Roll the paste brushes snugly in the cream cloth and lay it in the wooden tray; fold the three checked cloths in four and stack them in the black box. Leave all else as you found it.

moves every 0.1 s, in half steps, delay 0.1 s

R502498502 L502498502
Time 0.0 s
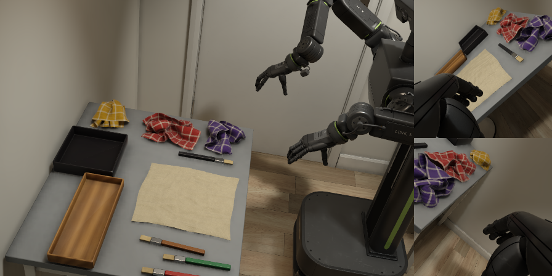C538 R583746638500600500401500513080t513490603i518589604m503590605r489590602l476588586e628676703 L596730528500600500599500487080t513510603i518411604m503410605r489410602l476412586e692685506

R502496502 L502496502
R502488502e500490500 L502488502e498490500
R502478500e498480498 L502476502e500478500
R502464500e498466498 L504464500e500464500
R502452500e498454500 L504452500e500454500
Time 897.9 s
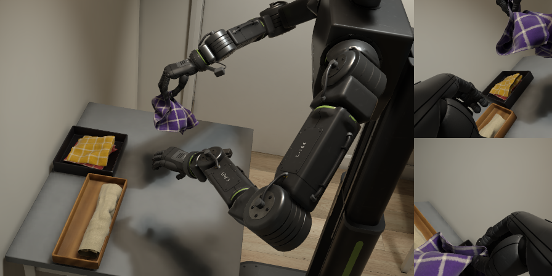C538 R495704553476596483406473479000t514536603i519547605m504544604r489540603l477543592e574673626 L501727503481593532580534450043t512489604i518433605m503432605r489432602l477430592e552666411

hold
hold
L507496509505504509500
L515494516509508515500
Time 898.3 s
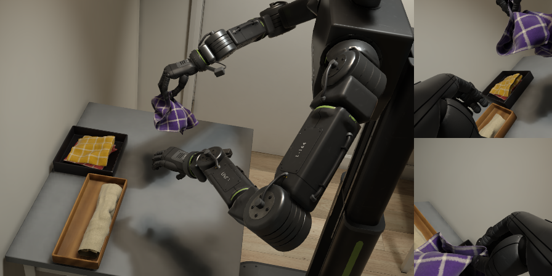C538 R495704553476596483406473479000t514536603i519547605m504544604r489540603l477543592e574673626 L501727503481593532580534450043t512489604i518433605m503432605r489432602l477430592e552666411

L520494522512510519500
L522494524512512521500m500501500l500501500
L524494524514512521500
L522492524514512521500t500499500r500501500
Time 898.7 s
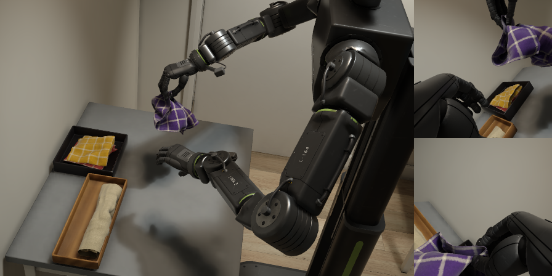C538 R495704553476596483406473479000t514536603i519547605m504544604r489540603l477543592e574673626 L503726507474588539573544448043t512489604i518433605m503433605r489432602l477431592e555669412

L522492524514510521500i500501500e541534510
L522492526514510521500
L522492526514510521500
L522494524514512523500
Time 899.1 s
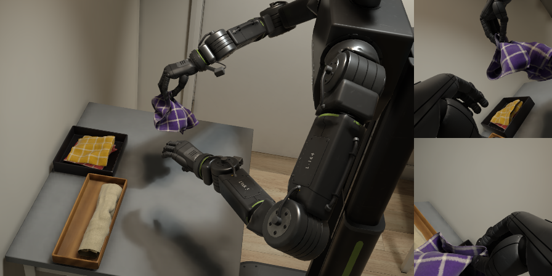C538 R495704553476596483406473479000t514536603i519547605m504544604r489540603l477543592e574673626 L506724511467582547564556448042t512488604i518434605m503433605r489433602l477431592e562674413

L522494524514512523500
L522494524512512523500t500499500l500501500e569550531
L522496522512510521500m500501500e542534524
L522496522512510521500m500501500r500501500e503512512
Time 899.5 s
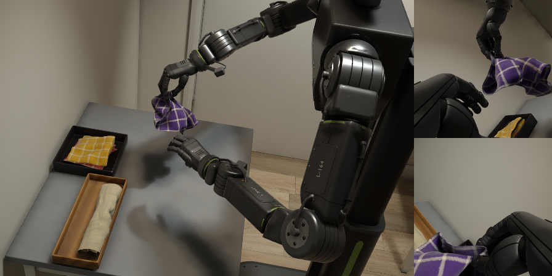C538 R495704553476596483406473479000t514536603i519547605m504544604r489540603l477543592e574673626 L509723515460573555553568448041t512488604i518434605m503433605r489433602l477432592e572682417

L522496524512512521500
L522494526514512523500
L522492526514512523500i500501500
L522492524514512521500
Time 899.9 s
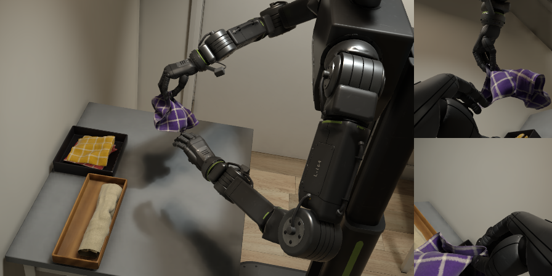C538 R495704553476596483406473479000t514536603i519547605m504544604r489540603l477543592e574673626 L512722519455565562542576450040t512487604i518434605m503434605r489434602l477432592e571683418

L518494518511510515500
hold
hold
hold
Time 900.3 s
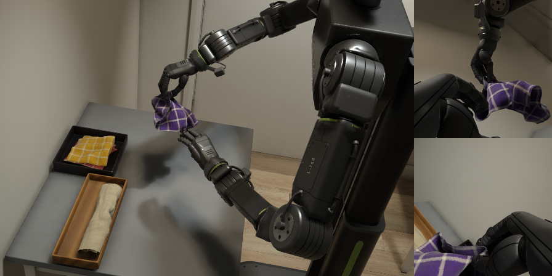C538 R495704553476596483406473479000t514536603i519547605m504544604r489540603l477543592e574673626 L514721522453557567533582453040t512487604i518434605m503434605r489434602l477432592e567683419

hold
hold
hold
hold
R500498502495500493500 L504496502504498502500
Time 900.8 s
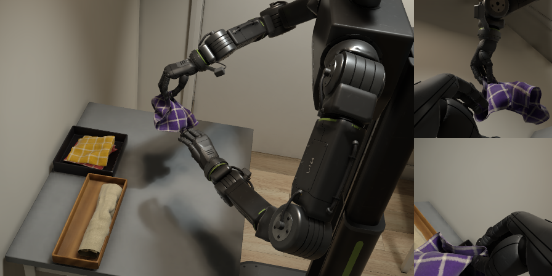C538 R495704553476596483406473479000t514536603i519547605m504544604r489540603l477543592e574673626 L514721522454557568533582453040t512487604i518435605m503434605r489434602l477432592e566683419

R495496506487500487500 L506492503507498507500
R493496507484500482500 L508490505509496509500
R493496509482500480500 L510490505511496509500
R493496507482500480500 L509492507511496509500
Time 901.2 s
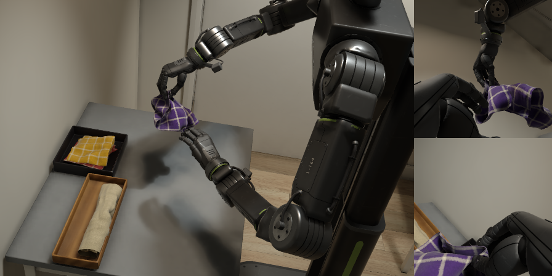C538 R494704554483596477404478480000t514536603i519547605m504544604r489540603l477543592e573672626 L514720522451553569531585456040t512487604i518435605m503434605r489434602l477432592e567683420

R491496507480500478500e485476511 L510492505513496509500
R491496507480500478500 L510492505513496509500
R491496509480500478500 L510490505513496509500
R493498509482500478500 L509490507511496509500
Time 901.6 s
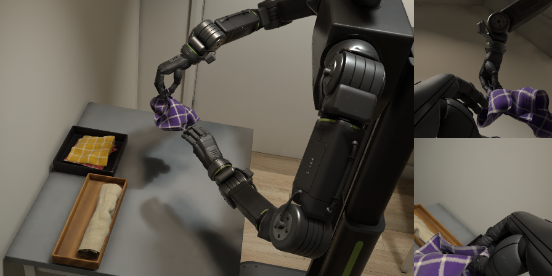C538 R493704555494594467402487482000t514536603i519547605m504544604r489540603l477543592e571668628 L515719523447546571527589463040t512487604i518435605m503434605r489434602l477432592e567685422

R493498509482500480500 L509490507511496509500
R493498507482500480500 L510492505511496509500
R491496507482500480500 L510490505513496509500
R491498507482500478500 L510490505513496509500
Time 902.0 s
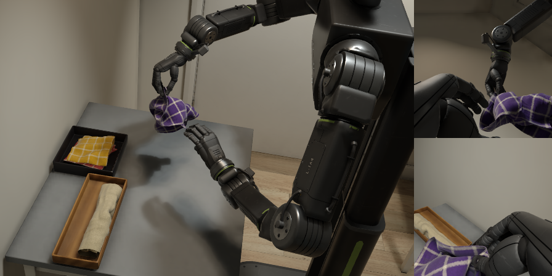C538 R492704556505590458402497483000t514536603i519547605m504544604r489540603l477543592e569666629 L516717525443539573524592469040t512487604i518435605m503434605r489434602l477432592e568686423

R491498507482500478500 L510490505511496509500
R491498507480500478500 L510492505511496509500
R493498507482500480500 L508492505511498509500
R495498506487500485500 L508494505509498507500
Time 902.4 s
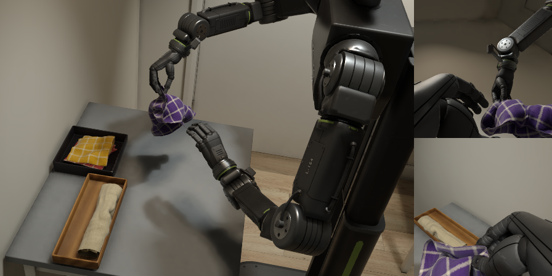C538 R491703557515584449402507483000t514536603i519547605m504544604r489540603l477543592e567665629 L517716525440531574520595476040t512487604i518435605m503434605r489434602l477432592e569688426

L504496502
hold
R502496498498502500500
hold
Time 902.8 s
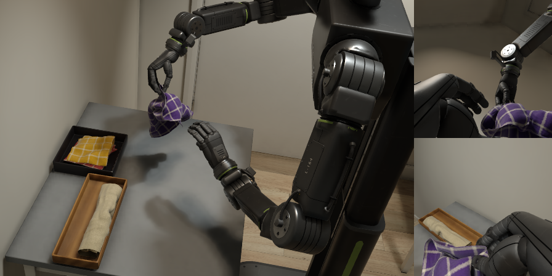C538 R490703557520581445402512482000t514536603i519547605m504544604r489540603l477543592e566665628 L518715526439528574517596479040t512487604i518435605m503434605r489434602l477432592e569689427

hold
hold
hold
hold
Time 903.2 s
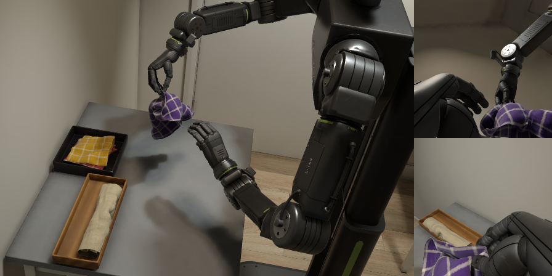C538 R490703557519581445402511483000t514536603i519547605m504544604r489540603l477543592e567665628 L518715526439527574517596479040t512487604i518435605m503434605r489434602l477432592e569689427

hold
hold
hold
hold
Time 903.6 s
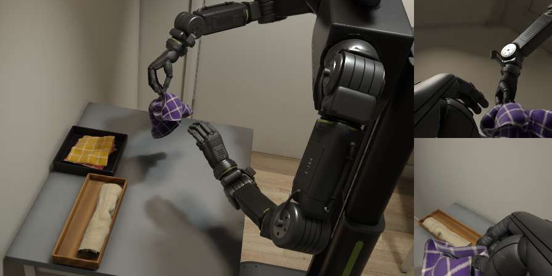C538 R490703557519581445402511483000t514536603i519547605m504544604r489540603l477543592e567665628 L518715526439527574517596479040t512487604i518435605m503434605r489434602l477432592e569689427

hold
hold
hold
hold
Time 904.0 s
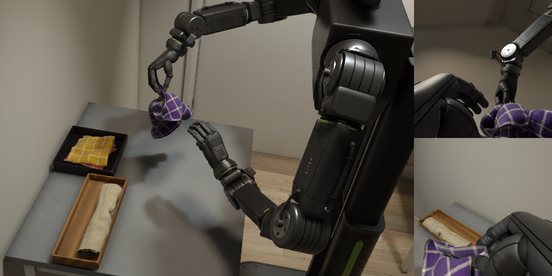C538 R490703557519581445402511483000t514536603i519547605m504544604r489540603l477543592e567665628 L518715526439527574517596479040t512487604i518435605m503434605r489434602l477432592e569689427

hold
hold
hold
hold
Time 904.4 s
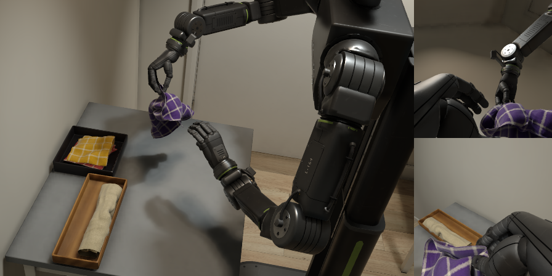C538 R490703557519581445402511483000t514536603i519547605m504544604r489540603l477543592e567665628 L518715526439527574517596479040t512487604i518435605m503434605r489434602l477432592e569689427

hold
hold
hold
L499502506507496489500m500501500
L499506512516492478500t500499500m500501500r500501500l500501500
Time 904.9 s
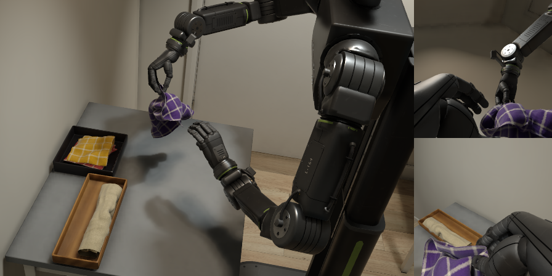C538 R490703557519581445402511483000t514536603i519547605m504544604r489540603l477543592e567665628 L518715526439528574518596479040t512487604i518435605m503434605r489434602l477432592e569689427

L498510516521488468500t500494500i500503500m500501500
L498510518523486466500t500499500i499500500r500501500
L498512520526486464500i500501500
L496512518526486464500r500501500l500501500
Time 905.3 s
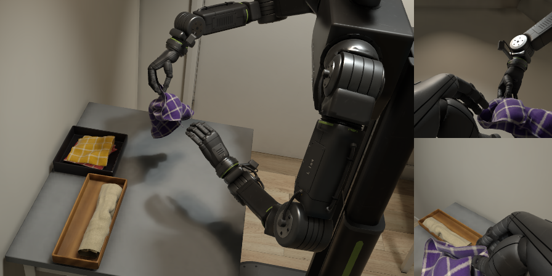C538 R490703557519581445402511483000t514536603i519547605m504544604r489540603l477543592e567665628 L517717529439529574534594491036t512484604i517436605m503435605r489435602l477433592e571692431

L496512518526486464500
L496510518526486464500t500499500
L496510518526486464500t500499500m500501500e533522535
L496510520526486464500t501500500m501500500r500501500l500501500
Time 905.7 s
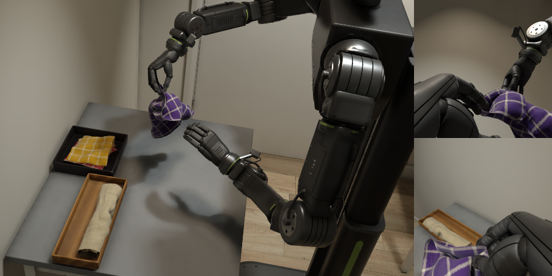C538 R490703557519581445402511483000t514536603i519547605m504544604r489540603l477543592e567665628 L516719532439531573552585507037t512485604i518436605m503435605r489435602l477434592e575695436

L496512520526486464500t501495500i500503500m500501500
L496512518526486464500t500499500i500501500
L496512518526486462500t500495500i500503500m500502500
L496512518526486462500t500501500i500499500m500501500r500501500l499501500
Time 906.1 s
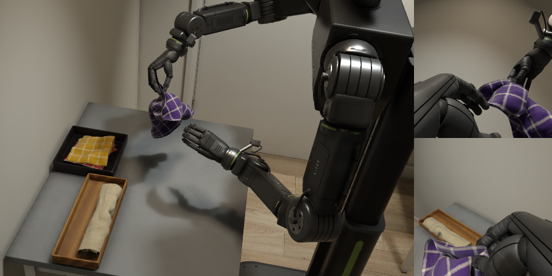C538 R490703557519581445402511483000t514536603i519547605m504544604r489540603l477543592e567665628 L515720534440532573564574521033t513483604i518438605m503436605r489436602l477434592e580698442

L496510518526486464500i500499500
L496510518526486464500i500499500
L496510518526486464500
R502500498 L496512518526486464500t500499500
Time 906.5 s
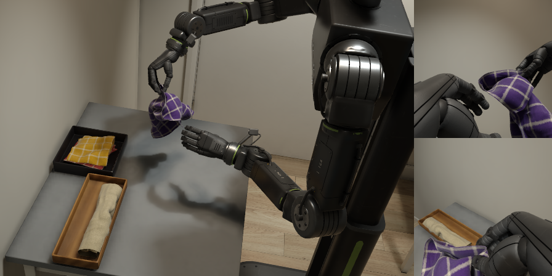C538 R490703557519581445402511483000t514536603i519547605m504544604r489540603l477543592e567665628 L514722538441533574576553537034t513483604i518437605m503437605r489437602l477435592e584700447

L496512518524488464500t499500500i500501500m500501500
L496512518524488464500m499500500r500501500l500501500
L498510518526486464500m500501500
L498510518526486464500t500499500
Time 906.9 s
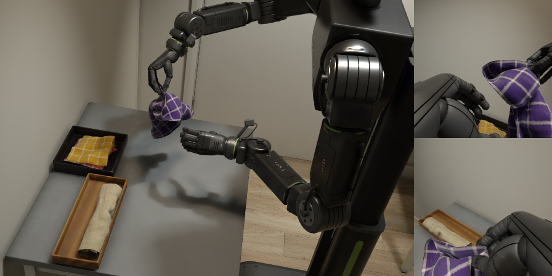C538 R490703557519581445402511483000t514536603i519547605m504544604r489540603l477543592e567665628 L513725541443535574582531548033t512483604i518438605m503438605r489438602l477436592e588701453

L496512518526486464500t501495500i500503500
L496512518526486462500t501500500i499500500r500501500l500501500
L496512518526486462500t500501500i500501500m500501500
L496510518526486464500t500501500
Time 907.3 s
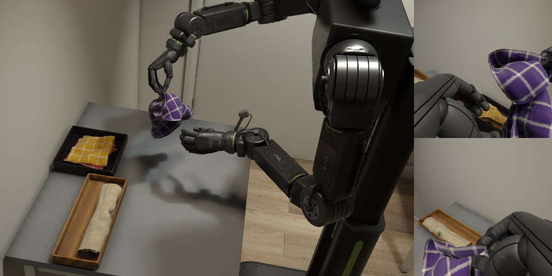C538 R490703557519581445402511483000t514536603i519547605m504544604r489540603l477543592e567665628 L513726544444535575582511557029t513481604i518440605m503438605r489438602l477436592e591702460

L496512518526486464500
L496510518523488466500
L499508512517492474500
L499504506510496485500
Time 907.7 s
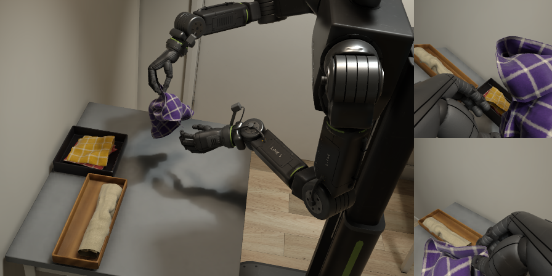C538 R490703557519581445402511483000t514536603i519547605m504544604r489540603l477543592e567665628 L512728547445536576576484563030t513482604i518440605m503439605r490439602l477437592e594702466

L502500500
hold
hold
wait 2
L495502506
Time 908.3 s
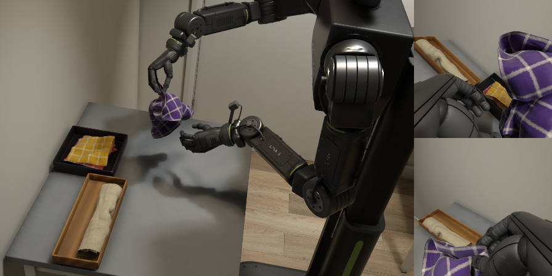C538 R490703557519581445402511483000t514536603i519547605m504544604r489540603l477543592e567665628 L512729548446536576575479563030t513482604i518440605m503439605r490439602l477437592e594702468

L488504515r500501500l500501500
L482506522m500501500
L481508526m500499500
L481508526t500495500i500503500m500501500
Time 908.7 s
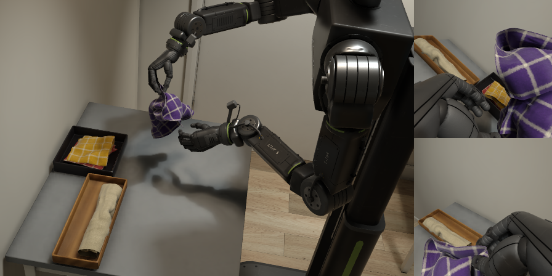C538 R490703557519581445402511483000t514536603i519547605m504544604r489540603l477543592e567665628 L510729550446536576575479563030t513482604i518440605m503439605r490439602l477438592e593702470

L481508526t500499500i500501500r500501500l500501500
L483506524t500496500i500502500m500502500e472498523
L486506521t500501500i499500500r500501500l500501500e466498517
L488504519i499500500l500501500e465498513
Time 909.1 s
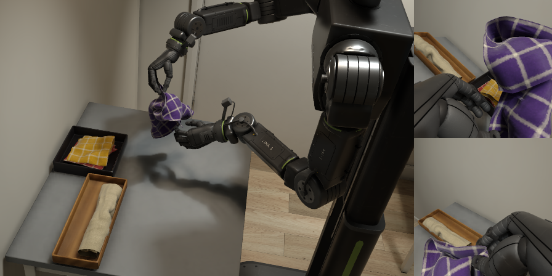C538 R490703557519581445402511483000t514536603i519547605m504544604r489540603l477543592e567665628 L507731554446536576575479563026t513479604i518441605m503440605r490440602l477438592e589702474

L488504519t500501500i500501500r500501500l500501500e465498511
L490504519i501500500m500501500l500501500e467498511
L490502517e467498511
L493502511
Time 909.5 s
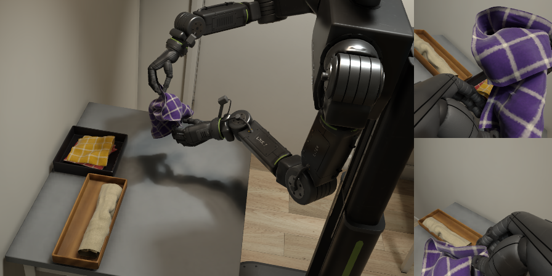C538 R490703557519581445402511483000t514536603i519547605m504544604r489540603l477543592e567665628 L505732558446536576575479563026t513480604i518442605m503441605r490441602l477439592e584702476

hold
hold
Lt500498500i500503500m500502500r500503500l500503500
Lt500497500i500502500m500501500r500506500l500506500
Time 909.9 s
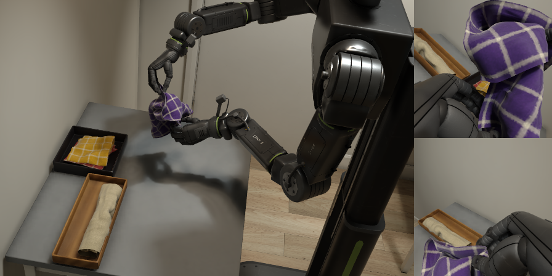C538 R490703557519581445402511483000t514536603i519547605m504544604r489540603l477543592e567665628 L503732559446536576575479563025t513480604i518442605m503442605r490442602l477440592e581702477

Lt501490498i499505499m500502500
Lt500499500i500501500m500500501r500501500l500501500
Lt500494499i500504500m500502500r500503500l500503500
Lt499502501i500500501m500502500r500500499l500501500
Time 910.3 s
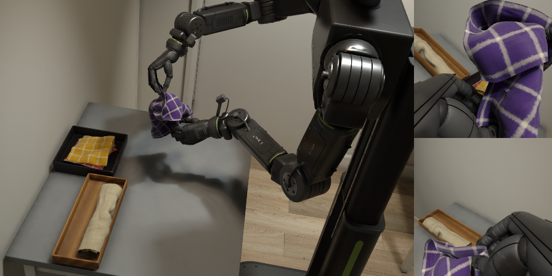C538 R490703557519581445402511483000t514536603i519547605m504544604r489540603l477543592e567665628 L503732560446536576575479563017t513474604i518446605m503444606r490447602l477445592e581702477

Lt500498500i500501500r500503500l500504500
Lt501491497i500505498m500504499r500503500l500504500
Lt500498500i500504500m500505500r500502500l500501500
Lt500499500i500502500m500501500r500503500l500502500
Lt499504502i500499501m500501500r500499500l500499500
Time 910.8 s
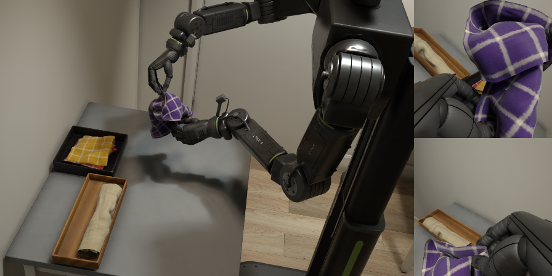C538 R490703557519581445402511483000t514536603i519547605m504544604r489540603l477543592e567665628 L504732559446536576575479563007t514469603i518450604m504448605r490450602l477449592e581702477

Lt500499500i500501500m500501500r500502500l500502500
Lt500492498i500505499m500503499r500504500l500504500
Lt500499500i500501500m500501500r500502500l500502500
Lt500495499i500503499m500501500r500503500l500503500
Lt501490496i499506498m500503499
